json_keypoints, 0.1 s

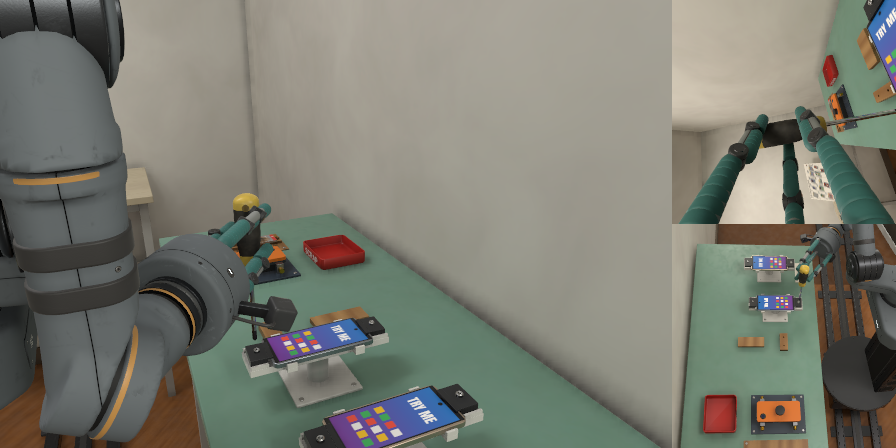R 418 -62 1097, 63 78 1, 38 -30 -87, 45. Base. Camera 241 -630 1307, 44 84 -33, 88 -47 -2
{"arm": {"points": [342.3, -154.9, 1096.2, 405.3, -51.8, 1125.6, 430.3, -71.6, 1068.7]}, "base": [0.0, 0.0, 0.000]}

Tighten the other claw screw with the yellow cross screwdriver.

{"arm": {"points": [350.6, -157.6, 1097.2, 413.3, -54.7, 1121.0, 433.9, -70.0, 1075.3]}, "base": [0.0, 0.1, 0.000]}
